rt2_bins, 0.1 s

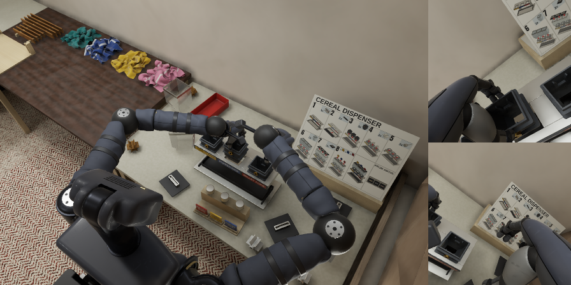R 600 -121 402, 0 1 -100, 100 -3 0, 76, tips 15 1 124, 24 92 125, 6 92 125, -10 40 66, -21 39 59. L 654 69 262, 0 1 -100, -100 3 0, 55, tips 15 -12 125, 24 -82 126, 7 -83 126, -10 -43 56, -22 -42 51. Base. Camera -66 -384 1337, 49 38 -78, 57 -82 -5

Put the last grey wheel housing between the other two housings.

0 128 128 128 128 128 128 51 128 128 128 128 128 128 128 128 128 128 128 128 128 128 128 128 128 126 128 128 128 147 128 128 128 128 128 128 128 128 128 128 128 128 128 128 128 128 128 128
